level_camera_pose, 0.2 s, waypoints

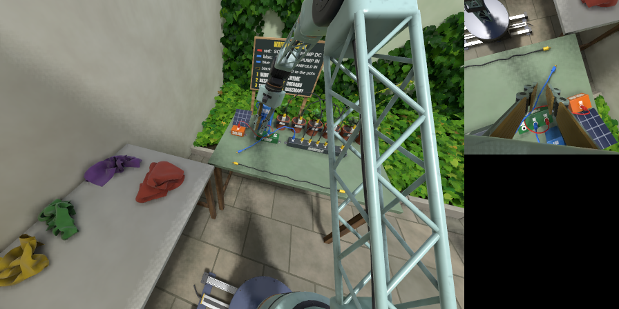R 166 582 775, -19 98 -8, -73 -9 67, 26. Base. Camera 782, 0 73 69, 100 0 0
R541645444481598492427491567026 B500500500

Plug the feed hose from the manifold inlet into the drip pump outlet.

R532649446477596487436495577026
